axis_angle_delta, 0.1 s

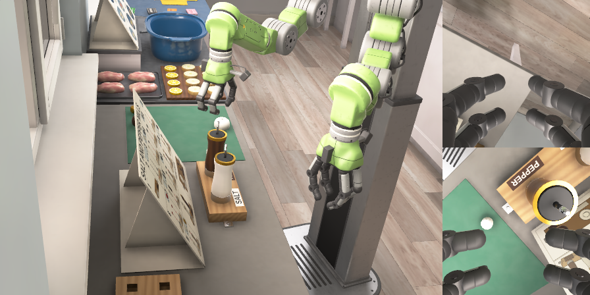R 454 25 206, 0 1 -100, 77 64 1, 48, tips 19 -32 130, 18 32 130, -18 32 130, -18 -32 131. L 383 502 229, 0 0 -100, -26 97 0, 21, tips 18 18 147, 18 -18 147, -18 -18 146, -18 18 147. Base. Camera 994 1253 887, -36 -78 -51, -92 37 8

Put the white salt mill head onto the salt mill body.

right position: 0.7 -5.5 -0.6; rotation: -0.03 0.03 -1.00 19.3; gripper: 4.9; thumb: 0.0 0.1 0.0; index: 0.0 0.0 0.0; middle: 0.0 0.0 0.0; ring: 0.0 0.0 0.0
left position: 0.1 0.0 0.0; rotation: 0.86 0.51 -0.05 0.1; gripper: 2.1; thumb: 0.0 0.0 0.0; index: 0.0 0.0 -0.1; middle: 0.0 0.1 0.0; ring: 0.0 0.0 0.0
base: 0.0 0.0 0.0
